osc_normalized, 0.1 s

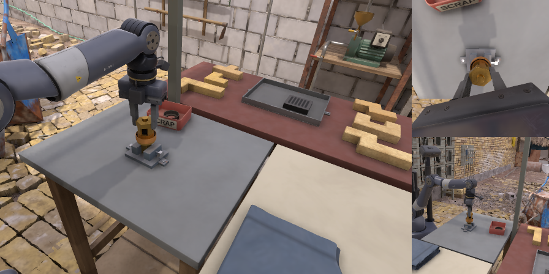R 519 292 117, 0 0 -100, 79 -61 0, 42. Base. Camera 390 -309 500, 39 72 -57, 91 -42 8

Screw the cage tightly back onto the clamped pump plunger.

[0.002, 0.000, 0.001, 0.000, -0.006, -0.005, -0.03, 0.000, 0.000, 0.000]
